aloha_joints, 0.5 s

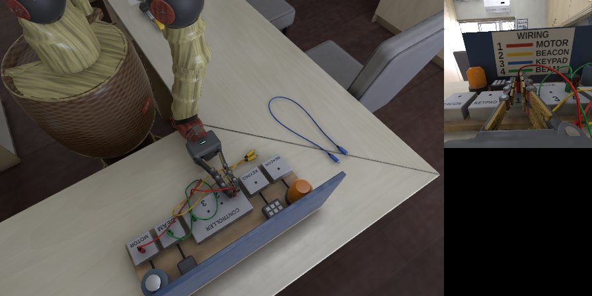R joints 7 48 52 93 -142 101 9, 553 -234 91, 71 -70 1, -70 -71 -1, 11. Torso joints 253. Base. Camera 634 -512 814, -16 47 -87, 97 24 -5
[0.125, 0.845, 0.903, 1.627, -2.477, 1.765, 0.155, 0.08, 0.253, 0.000, 0.000, 0.000]

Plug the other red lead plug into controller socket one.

[0.126, 0.870, 0.901, 1.604, -2.479, 1.758, 0.152, 0.00, 0.253, 0.000, 0.000, 0.000]
